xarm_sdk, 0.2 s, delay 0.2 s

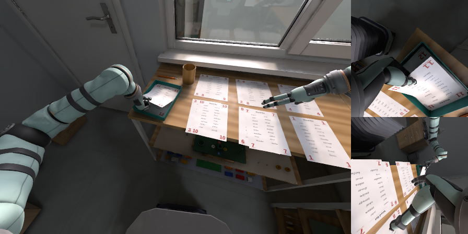R 560 -330 129, 37 6 -93, -18 98 0, 81, tips 13 -19 98, 17 97 99, 3 99 100. L 611 182 63, 79 -31 -52, 55 1 83, 0, tips 13 -36 105, 14 -45 106, 6 -37 57. Base. Head 6 36. Camera 234 9 453, 59 9 -80, 10 -99 -3
right.set_servo_cartesian([560.1, -330.0, 128.5, -179.7, 22.0, -169.5])
right.set_gripper_position(850)
right.move_thumb(13.1, -19.3, 98.5)
right.move_index(17.5, 97.4, 99.5)
right.move_middle(3.2, 98.6, 100.3)
left.set_servo_cartesian([610.6, 182.4, 63.0, 122.2, 10.4, 75.5])
left.set_gripper_position(0)
left.move_thumb(12.9, -35.7, 105.4)
left.move_index(13.5, -45.4, 106.1)
left.move_middle(5.6, -36.8, 57.5)
base.move(0.0, 0.0, 0.0)
head.move(6.1, 36.0)

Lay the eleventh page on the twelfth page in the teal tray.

right.set_servo_cartesian([560.1, -330.2, 128.6, -179.7, 22.1, -169.5])
right.move_thumb(13.0, -19.3, 98.5)
right.move_index(17.4, 97.4, 99.4)
right.move_middle(3.2, 98.6, 100.4)
left.set_servo_cartesian([609.5, 182.8, 58.4, 122.5, 10.4, 75.5])
left.move_thumb(13.2, -43.5, 103.2)
left.move_index(14.6, -36.8, 103.2)
left.move_middle(5.6, -36.7, 58.0)
